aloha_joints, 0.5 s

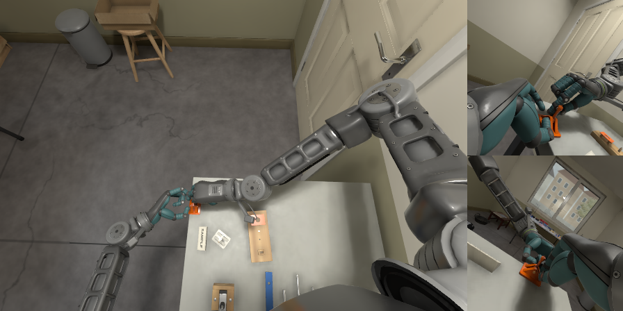R joints 64 42 -118 116 140 27 -77, 368 17 27, 22 40 -89, 46 76 45, 0, tips 15 41 124, 16 53 126, 7 44 74, -10 40 66. L joints 7 33 -41 83 130 -53 -42, 372 39 13, -46 -83 -30, -82 53 -21, 8, tips 17 -31 107, 18 -63 108, 7 -44 74, -10 -40 66. Torso joints 372. Base. Camera 209 -28 730, 31 -18 -93, -50 -87 0
[0.127, 0.576, -0.715, 1.444, 2.272, -0.917, -0.738, 0.08, 0.017, -0.031, 0.107, 0.018, -0.063, 0.108, 0.007, -0.044, 0.074, -0.010, -0.040, 0.066, 1.117, 0.737, -2.066, 2.021, 2.437, 0.472, -1.345, 0.00, 0.015, 0.041, 0.124, 0.016, 0.053, 0.126, 0.007, 0.044, 0.074, -0.010, 0.040, 0.066, 0.372, 0.000, 0.000, 0.000]

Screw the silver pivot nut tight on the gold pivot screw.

[0.111, 0.629, -0.737, 1.527, 2.220, -0.818, -0.660, 0.08, 0.018, -0.031, 0.106, 0.017, -0.063, 0.108, 0.007, -0.044, 0.074, -0.010, -0.040, 0.066, 1.116, 0.737, -2.066, 2.021, 2.437, 0.472, -1.345, 0.00, 0.015, 0.045, 0.123, 0.018, 0.048, 0.124, 0.007, 0.044, 0.068, -0.010, 0.040, 0.060, 0.372, 0.000, 0.000, 0.000]
